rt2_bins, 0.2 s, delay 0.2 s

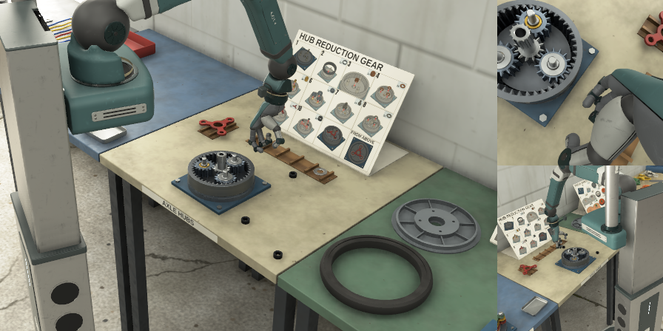R 507 93 79, 0 -63 -78, -32 74 -59, 28, tips 16 17 107, 16 77 107, 6 43 74. Base. Camera -263 -1368 1084, 37 76 -54, 91 -42 3

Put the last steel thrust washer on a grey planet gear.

0 137 125 124 129 116 103 180 128 128 128 128 128 128 128 128 128 128 128 128
